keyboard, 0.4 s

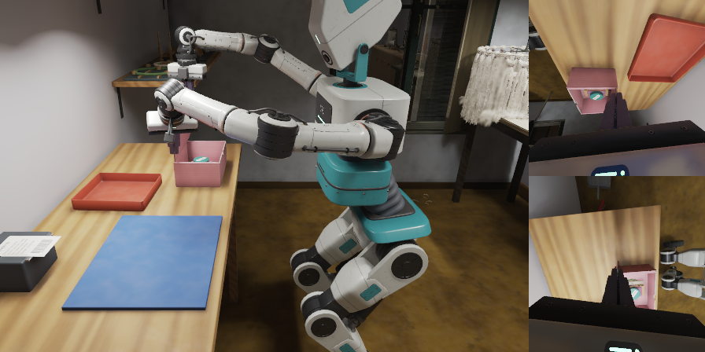R -271 362 1406, -1 100 0, 97 1 -23, 2. L -269 402 1107, -17 76 62, -97 -1 -25, 2. Base. Camera 1351, 0 40 91, 100 0 0

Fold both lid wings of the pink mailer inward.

R> d18 f1 s8 e22 j1 x1 L> d22 f2 w10 q23 j1 x2
